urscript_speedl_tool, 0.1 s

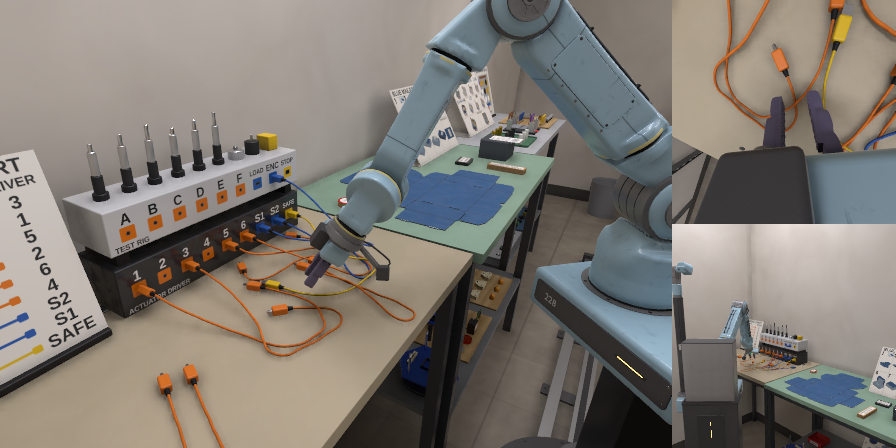R -38 395 643, -56 83 -3, -5 0 100, 24. Base. Camera 1325, 0 41 91, 100 -1 0

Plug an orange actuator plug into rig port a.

speedl(in_tool([0.014, -0.011, 0.032, 0.19, 0.00, -0.27]), a=5)
rq_move(172)
set_base([0.000, 0.000, 0.00])
